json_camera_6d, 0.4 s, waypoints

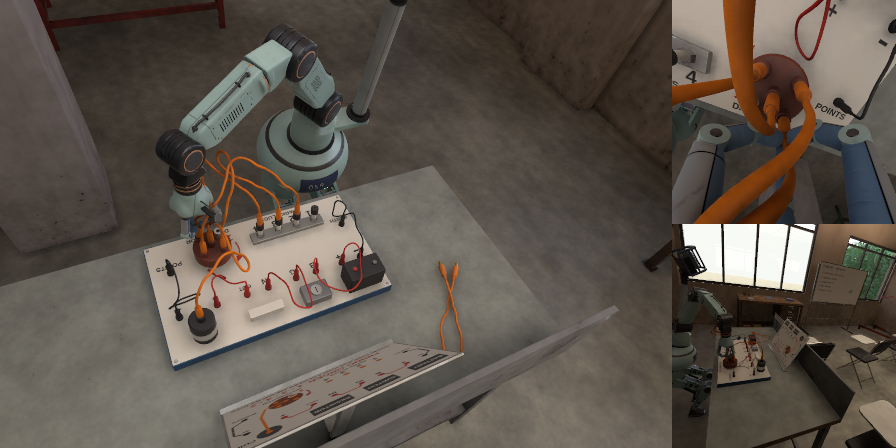R -341 10 1113, -11 62 78, -94 19 -28, 5, tips 0 -10 130, 10 7 131, -8 5 130. Base. Camera 1047, 10 -61 -79
{"arm": {"position": [-0.341, 0.010, 1.113], "rotation": [0.319, 0.764, -0.560, -0.941, 0.187, -0.281], "gripper": 0.005, "thumb": [0.000, -0.010, 0.130], "index": [0.010, 0.007, 0.131], "middle": [-0.008, 0.005, 0.130]}, "base": [0.000, 0.000, 0.000]}

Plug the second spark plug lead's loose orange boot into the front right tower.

{"arm": {"position": [-0.343, 0.020, 1.126], "rotation": [0.317, 0.769, -0.555, -0.942, 0.190, -0.275], "gripper": 0.000, "thumb": [0.000, -0.002, 0.127], "index": [-0.002, -0.001, 0.123], "middle": [0.003, -0.002, 0.123]}, "base": [0.000, 0.000, 0.000]}
